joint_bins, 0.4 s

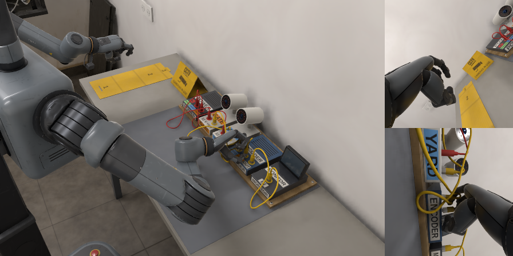R joints 27 58 -70 98 -37 -79 68, 585 -331 62, 42 -78 -46, 88 23 42, 14, tips 17 26 108, 26 69 109, 6 43 75, -13 40 66. L joints 42 103 -76 130 -28 -35 105, 544 282 196, 56 14 -82, -80 34 -49, 12, tips 18 -26 107, 26 -66 109, 6 -44 75, -13 -41 66. Torso joints 726. Base. Camera -177 -808 927, 54 53 -65, 71 -71 1

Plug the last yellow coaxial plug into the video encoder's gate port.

131 136 134 143 155 134 104 36 128 128 128 128 127 128 128 128 128 128 128 128 128 128 128 128 128 128 128 33 128 128 128 128 128 128 128 128 128 128 128 128 128 128 128 128
